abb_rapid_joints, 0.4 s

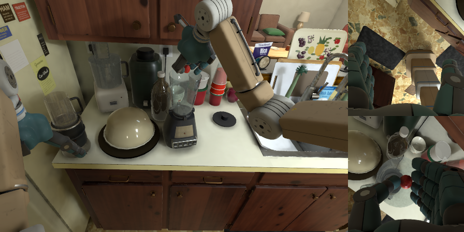R joints 49 20 95 3 -110 89, 700 -311 408, 55 -25 -80, 1 -95 30, 22, tips 0 -26 180, 43 22 184, 14 22 184, -14 22 184, -43 22 184. L joints 54 16 65 18 -117 100, 652 243 255, 0 0 -100, 0 -100 0, 156, tips 0 97 180, 43 -93 183, 14 -93 183, -14 -93 183, -43 -93 183. Torso joints 742. Camera 200 164 699, 59 -51 -62, -62 -79 5
T_ROB_R: MoveAbsJ [49.3,20.0,94.7,2.8,-110.0,89.3], vmax, fine, tool0;
T_ROB_R: g_MoveTo 22.3;
T_ROB_R: Set_thumb [0.0,-25.7,180.3];
T_ROB_R: Set_index [42.7,22.3,183.6];
T_ROB_R: Set_middle [14.2,22.3,183.6];
T_ROB_R: Set_ring [-14.2,22.4,183.6];
T_ROB_R: Set_little [-42.7,22.3,183.6];
T_ROB_L: MoveAbsJ [53.6,15.6,65.0,18.1,-116.7,99.8], vmax, fine, tool0;
T_ROB_L: g_MoveTo 156.4;
T_ROB_L: Set_thumb [0.0,96.6,180.2];
T_ROB_L: Set_index [42.7,-93.4,183.4];
T_ROB_L: Set_middle [14.2,-93.4,183.4];
T_ROB_L: Set_ring [-14.2,-93.4,183.4];
T_ROB_L: Set_little [-42.7,-93.4,183.4];
Set_torso [742.4];

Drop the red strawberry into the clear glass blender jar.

T_ROB_R: MoveAbsJ [49.3,20.3,94.4,3.1,-109.7,89.4], vmax, fine, tool0;
T_ROB_R: g_MoveTo 19.5;
T_ROB_R: Set_thumb [0.0,-24.7,180.3];
T_ROB_R: Set_index [42.7,21.0,183.1];
T_ROB_R: Set_middle [14.2,21.0,183.1];
T_ROB_R: Set_ring [-14.2,22.0,183.1];
T_ROB_R: Set_little [-42.7,22.0,183.1];
